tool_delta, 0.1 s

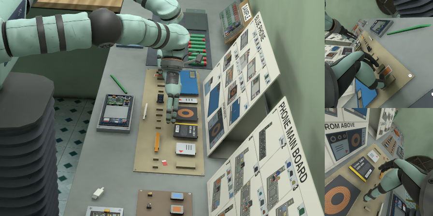R 71 797 1311, 0 100 2, -7 2 -100, 80, tips 13 -7 104, 18 85 105, 3 86 105. L 40 833 1621, -1 100 0, 7 0 100, 14, tips 14 -21 91, 14 -58 91, 5 -37 62. Base. Camera 853, 3 52 86, 100 -5 0

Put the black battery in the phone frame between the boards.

R532522511498501500501t500500500i500500500m500500500 L500500500500500500499t500500499i500501500m500500500 B500500500
